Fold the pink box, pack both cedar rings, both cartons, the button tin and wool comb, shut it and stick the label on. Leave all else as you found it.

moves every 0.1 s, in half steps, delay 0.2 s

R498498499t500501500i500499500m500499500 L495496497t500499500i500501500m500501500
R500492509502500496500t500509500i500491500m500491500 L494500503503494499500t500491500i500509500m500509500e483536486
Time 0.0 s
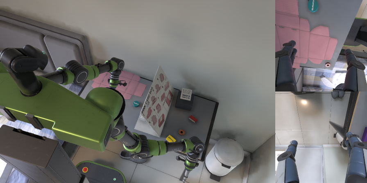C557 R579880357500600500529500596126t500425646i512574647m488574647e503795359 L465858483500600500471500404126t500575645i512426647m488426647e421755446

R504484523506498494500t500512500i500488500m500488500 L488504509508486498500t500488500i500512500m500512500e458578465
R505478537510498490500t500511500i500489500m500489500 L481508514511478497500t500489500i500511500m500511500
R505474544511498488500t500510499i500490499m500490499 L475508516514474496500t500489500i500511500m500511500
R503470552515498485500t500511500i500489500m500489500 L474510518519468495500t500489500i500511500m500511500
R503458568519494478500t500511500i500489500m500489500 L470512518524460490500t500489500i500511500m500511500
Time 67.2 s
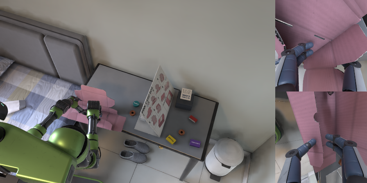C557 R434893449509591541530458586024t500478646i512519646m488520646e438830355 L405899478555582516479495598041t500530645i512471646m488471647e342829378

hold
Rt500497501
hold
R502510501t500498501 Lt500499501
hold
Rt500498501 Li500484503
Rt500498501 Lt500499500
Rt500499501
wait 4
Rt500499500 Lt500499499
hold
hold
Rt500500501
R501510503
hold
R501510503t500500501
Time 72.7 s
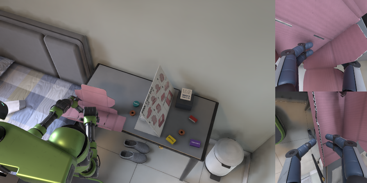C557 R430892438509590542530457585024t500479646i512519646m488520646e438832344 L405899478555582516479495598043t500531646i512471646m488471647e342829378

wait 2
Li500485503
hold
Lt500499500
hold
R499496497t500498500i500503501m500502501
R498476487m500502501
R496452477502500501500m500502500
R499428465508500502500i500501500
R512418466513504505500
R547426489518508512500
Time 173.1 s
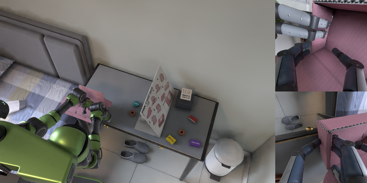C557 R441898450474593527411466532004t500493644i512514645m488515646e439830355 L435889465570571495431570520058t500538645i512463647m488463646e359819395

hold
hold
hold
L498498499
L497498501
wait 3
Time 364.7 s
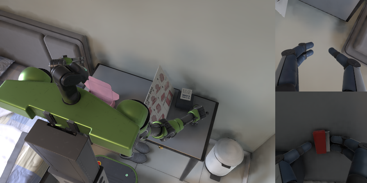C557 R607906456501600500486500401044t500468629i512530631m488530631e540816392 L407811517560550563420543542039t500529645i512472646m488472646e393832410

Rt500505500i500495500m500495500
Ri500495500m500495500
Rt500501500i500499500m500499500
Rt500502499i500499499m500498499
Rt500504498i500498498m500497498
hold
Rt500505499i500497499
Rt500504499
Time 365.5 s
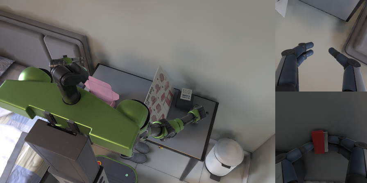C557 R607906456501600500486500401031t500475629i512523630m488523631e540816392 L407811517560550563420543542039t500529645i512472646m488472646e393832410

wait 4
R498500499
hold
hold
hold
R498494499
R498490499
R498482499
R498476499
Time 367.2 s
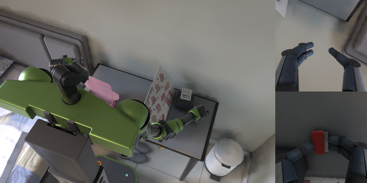C557 R607902456501600500486500401031t500475629i512523630m488523630e538818391 L407811517560550563420543542039t500529645i512472646m488472646e393832410

R498468499
R498476499
R498486499
hold
hold
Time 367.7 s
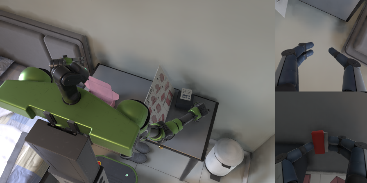C557 R607896456501600500486500401031t500475629i512523630m488523630e536819390 L407811517560550563420543542039t500529645i512472646m488472646e393832410

R493468508503486481500
R489438517505472462500
R480414523505460446500
R475402525504456438500
R472396521503454437500
R469392519501452436500
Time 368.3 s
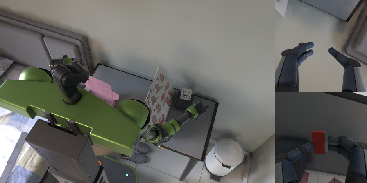C557 R607889458516599503497503400031t500475629i512523630m488523630e529823386 L408811517560550563420543542039t500529645i512472646m488472646e393832410

R465392517498452437500
R464394516494452437500
R462394515491452438500
R459396516488454439500
R458400518487454440500
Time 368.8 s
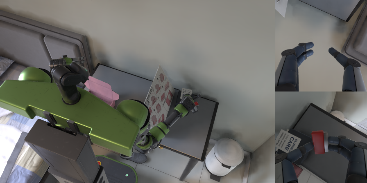C557 R601868463554583514530497405031t500475629i512523630m488523630e514829378 L407811517560550563420543542039t500529645i512472646m488472646e393832410

R455406519485454439500
R456410521484454438500
R453414522481454439500
R449420527480454441500
R448424528477454442500
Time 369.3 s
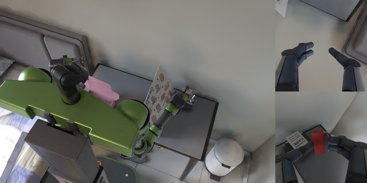C557 R594848467577557530553471420031t500475629i512523630m488523630e506832372 L407811517560550563420543542039t500529645i512472646m488472646e393832410

R445430529477454442500
R444434531477452442500
R439440532477452442500
R434444532475454443500
R432450533475454443500
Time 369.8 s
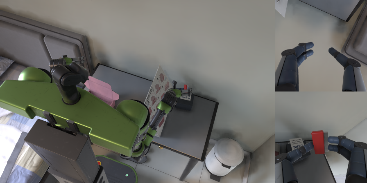C557 R584832473582530549556437445031t500475629i512523630m488523630e501832369 L407811517560550563420543542039t500529645i512472646m488472646e393832410

R429452534475454443500
R425460532475454443500
R422464530472454443500
R420470529472454443500
R418472528472452443500
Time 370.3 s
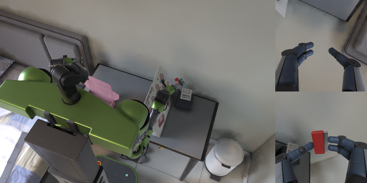C557 R571822480571511569541413472031t500475629i512523630m488523630e499833366 L407811517560550563420543542039t500529645i512472646m488472646e393832410

R416480524472452443500
R413484521471452445500
R411490517471454445500
R410492514471454445500
R412498511471452445500
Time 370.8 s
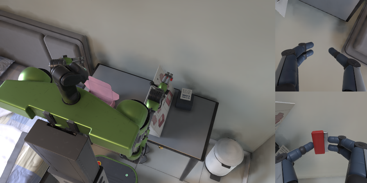C557 R553817487545502589504400501031t500475629i512523630m488523630e498833364 L407811517560550563420543542039t500529645i512472646m488472646e393832410

R417502505472454448500
R440502501479466463500
hold
R488500498
R496500498499498497500
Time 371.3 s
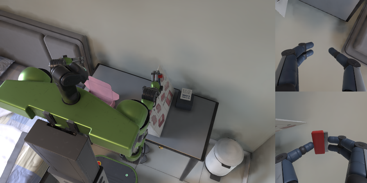C557 R535816489518510598466407515031t500475629i512523630m488523630e497833363 L407811517560550563420543542039t500529645i512472646m488472646e393832410

hold
hold
hold
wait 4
R472502496491486484500
R446506495482470467500
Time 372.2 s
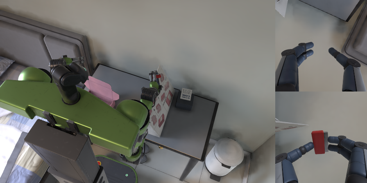C557 R534817489515511598462409516031t500475629i512523630m488523630e497833363 L407811517560550563420543542039t500529645i512472646m488472646e393832410

R425512491474458452500
R419514485472454448500
R419518481470452447500
R421520477470452447500
R423522474470452447500
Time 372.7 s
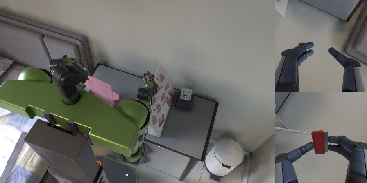C557 R522819488498523597437424516031t500475629i512523630m488523630e496833362 L407811517560550563420543542039t500529645i512472646m488472646e393832410

R423524469468452446500
R426522464468452446500
R431520460470452447500
R434520454470452447500
R436520451472450448500
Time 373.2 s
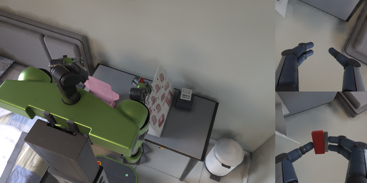C557 R506824483480548586411455504031t500475629i512523630m488523630e496833361 L407811517560550563420543542039t500529645i512472646m488472646e393832410

R437516449472450448500
R437514445472448448500
R436510442474448447500
R431508439476446448500
R423504437478444449500
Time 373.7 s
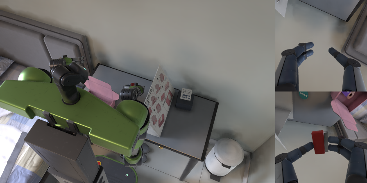C557 R493828472476571566403489477031t500475629i512523630m488523630e496833359 L407811517560550563420543542039t500529645i512472646m488472646e393832410

R411500437480442453500
R391506445483442461500
R373516457485444469500
R366544483485452478500
R371572511481462485500
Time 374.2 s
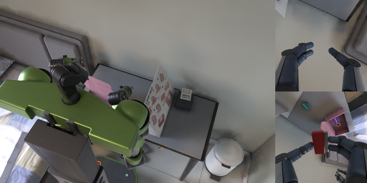C557 R478830461481586547417512445031t500475629i512523630m488523630e498833358 L407811517560550563420543542039t500529645i512472646m488472646e393832410

R386600537475474486500
R402616553473484487500
R416628561469492485500
R428634565466496483500
R438640562461498479500
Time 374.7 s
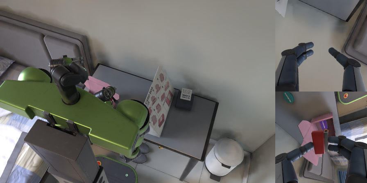C557 R452847464484595528437512423031t500475629i512523630m488523630e493832367 L407811517560550563420543542039t500529645i512472646m488472646e393832410

R449642559461498476500
R465636542468498480500
R480622528479500488500
R491586511489500494500
hold
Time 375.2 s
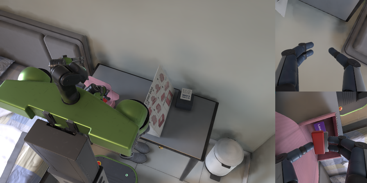C557 R442872475497600505439502421031t500475629i512523630m488523630e480828386 L407811517560550563420543542039t500529645i512472646m488472646e393832410

hold
hold
hold
hold
hold
R504524500
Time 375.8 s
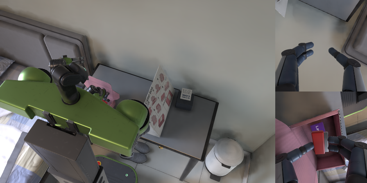C557 R440883476500600500439500420031t500475629i512523630m488523630e477826390 L407811517560550563420543542039t500529645i512472646m488472646e393832410

R505550503500498500500
R505568503
R504566502
R503546499
hold
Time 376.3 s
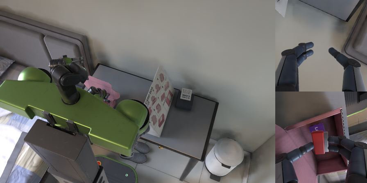C557 R441889477500600500440500420031t500475629i512523630m488523630e477826391 L407811517560550563420543542039t500529645i512472646m488472646e393832410

hold
hold
hold
R501500498
R501502498
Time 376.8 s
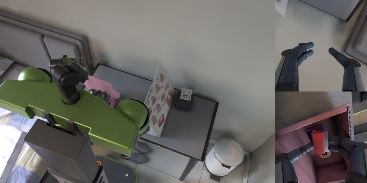C557 R441895477500600500440500420031t500475629i512523630m488523630e477826391 L407811517560550563420543542039t500529645i512472646m488472646e393832410

R501506498
R501508498
R501510498
R501510498
R501496498
hold
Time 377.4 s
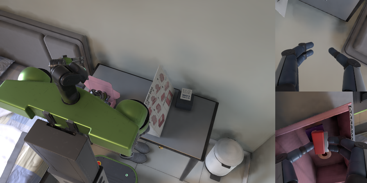C557 R441896477500600500440500420031t500475629i512523630m488523630e477826391 L407811517560550563420543542039t500529645i512472646m488472646e393832410

hold
hold
hold
hold
Rt500502499i500498500m500498500
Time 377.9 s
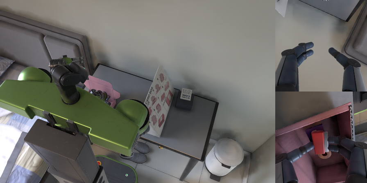C557 R441896477500600500440500420031t500475629i512523630m488523630e477826391 L407811517560550563420543542039t500529645i512472646m488472646e393832410

Rt500501500i500499500m500499500
Rt500499500i500501500m500501500
Rt500497500i500503500m500503500
Rt500496500i500504500m500504500
Rt500496500i500504500m500504500
Rt500496500i500505500
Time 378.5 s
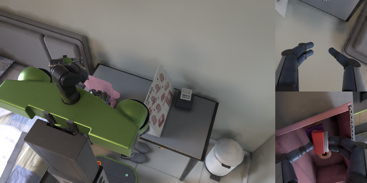C557 R441896477500600500440500420033t500474629i512524631m488524631e477826391 L407811517560550563420543542039t500529645i512472646m488472646e393832410

Ri500505500
Rt500497500i500505500
Ri500505500
hold
hold
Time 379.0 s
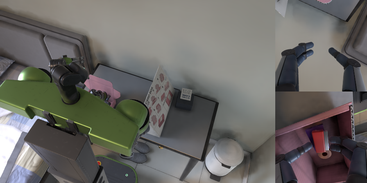C557 R441896477500600500440500420041t500470629i512527630m488528631e477826391 L407811517560550563420543542039t500529645i512472646m488472646e393832410

R501492498t500499499
R502474496
R502452496
R502430496
R499412497i500499500
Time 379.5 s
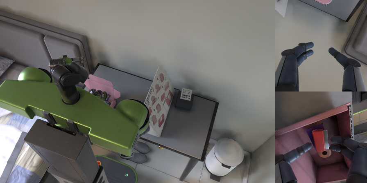C557 R441894477500600500440500420043t500469628i512530630m488528631e477826391 L407811517560550563420543542039t500529645i512472646m488472646e393832410

R499400497t500501500i500498500
R499408497m500501499
R501438498t500501501m500501500
Rm500501500
hold
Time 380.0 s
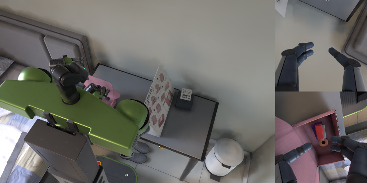C557 R441879477500600500440500420043t500469628i512530630m488529631e478826390 L407811517560550563420543542039t500529645i512472646m488472646e393832410

hold
hold
R491448491504498505500 L540518497499518511500t500504500i500496500m500496500
R488404484508500511500 L581536499499536522500t500513500i500488500m500488500
R527382481513510518500 L614548492501550530500t500520500i500480500m500481500
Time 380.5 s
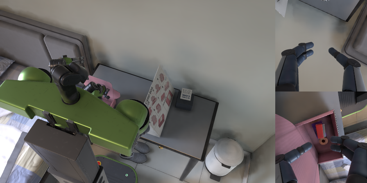C557 R441875477500600500440500420043t500469629i512529630m488529631e477826391 L407811517560550562420543542040t500529645i512472646m488472646e393832410

R577396481512524525500 L624548482502554533500m500484500
R626420483508536527500 L626548471504556534500t500509500i500490500
R650434485507544529500 L625546464507558533500
R659440489508546532500 L622544458508558534500
R658436496512546536500 L616544452509558533500
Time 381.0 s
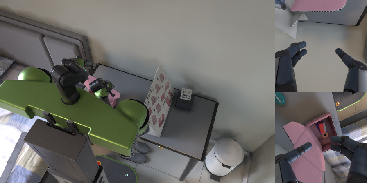C557 R452856475486599508431496428043t500469629i512529630m488529631e483829386 L429821515566563541431527567078t500549645i512453647m488453646e395832411

R653428500516544541500 L612544450509558533500
R648418502521542544500 L609546448509558533500
R642412499524538543500 L606546449512556532500
R642410491528536541500 L602550447512556532500
R642418475526536535500 L600552448512556532500
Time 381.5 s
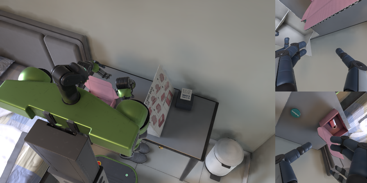C557 R482842475465590525415480451043t500469629i512529630m488529631e494831379 L452831505561577520460509591079t500549645i512452647m488453646e397832411

R641432455522538530500 L597558448511556534500
R634462430511538522500 L595562452513556535500
R626494412498540517500 L593566455513556535500
R614532401483538514500 L589572458513556535500
R602564399471538511500 L588576460512554536500
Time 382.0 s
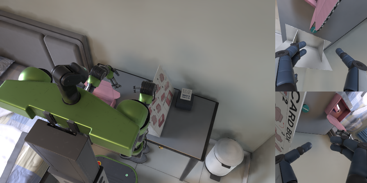C557 R510828468455576547411466470043t500469629i512529630m488529631e499832372 L472842495546589505497496600079t500549645i512452647m488453646e401832412

R590592408460536514500 L587584463512554536500
R583612420454536518500 L586590468511554538500
R582628442452536526500 L583598473509552537500
R585634462450538532500 L580606475508550539500
R593634485454538538500 L567618482506544535500
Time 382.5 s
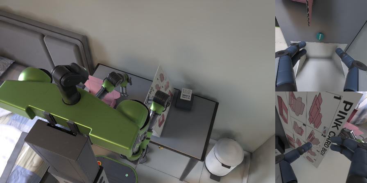C557 R530843450458581542412453502043t500469629i512529630m488529631e498833364 L489859488522598500536492593079t500549645i512452647m488453646e408830415

R604626502456540542500 L551624490504536530500
R617610512461542545500 L531616494503522520500
R620590514467542543500 L514600496
R591558509478532531500 L502566496501504503500
R552530501
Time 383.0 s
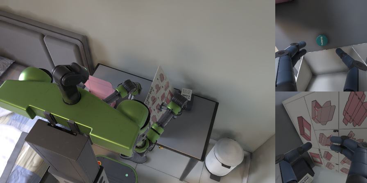C557 R550868449444577530434437540043t500469629i512529630m488529631e509831375 L501883486500600500559500580079t500549645i512452647m488452646e419827420

hold
hold
R498498499498500499500
hold
hold
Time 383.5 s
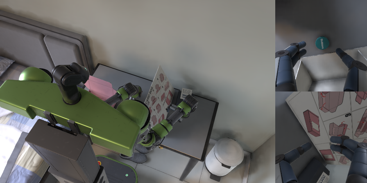C557 R559874449440573531446434551043t500469629i512529630m488529631e520827383 L501889485500600500560500580079t500549645i512452647m488452646e420827421

hold
Rt500498502i500502502m500502502
Rt500488511i500511511m500511510
Rt500472517i500527517m500527516
Rt500464514i500533514m500533514
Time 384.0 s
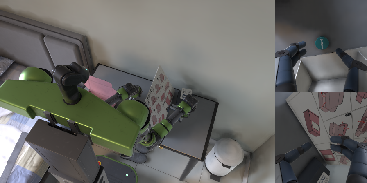C557 R560874450439574530446434552044t500469630i512530631m488530631e520827383 L501889485500600500560501580079t500549645i512452647m488452646e420827421

Rt500470505i500528506m500528506
Rm500515501
Rt500492499i500510499m500510499
hold
hold
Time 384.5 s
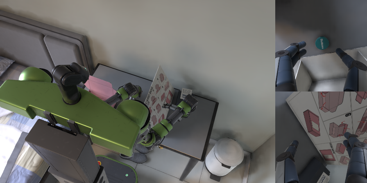C557 R560874450439574530446434552125t500427646i512569647m488570647e520827383 L501889485500600500560501580079t500549645i512452647m488452646e420827421

L500520500t500495500i500505500m500505500
L504540502501500498500
L504552502t500495500m500505500
L504550502t500495500i500505500m500505500
L500546500t500495500i500505500m500505500
